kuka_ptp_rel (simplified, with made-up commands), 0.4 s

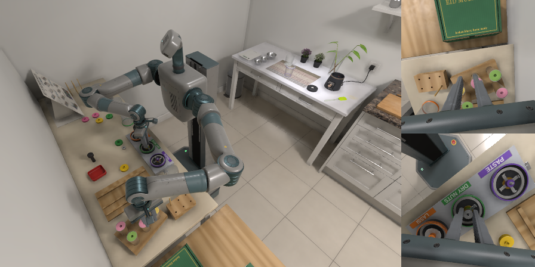R joints 86 8 -90 129 -94 92 165, 360 43 60, 0 0 -100, 70 71 0, 24. L joints 99 68 -88 91 -86 100 -66, 581 523 176, 0 -1 -100, 100 0 0, 27. Torso joints 678. Base. Camera 632 909 1048, -44 -53 -72, -78 63 0

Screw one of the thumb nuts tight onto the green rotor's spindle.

R: PTP_REL {A1 -0.05, A2 0.02, A3 0.05, A4 -0.13, A5 0.14, A6 -0.01, A7 0.10}
R: GRIP(38.7)
